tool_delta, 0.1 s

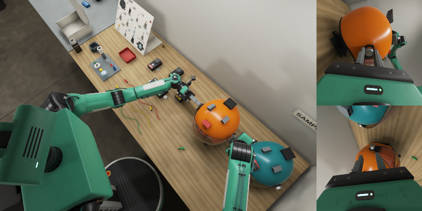R 256 950 281, 22 85 49, -68 49 -55, 38. L 108 1047 527, 62 0 -78, -30 -93 -23, 27. Base. Camera 1205, -11 89 45, 99 12 0

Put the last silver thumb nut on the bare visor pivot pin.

R500500500 L498500503500500500473 B500500500
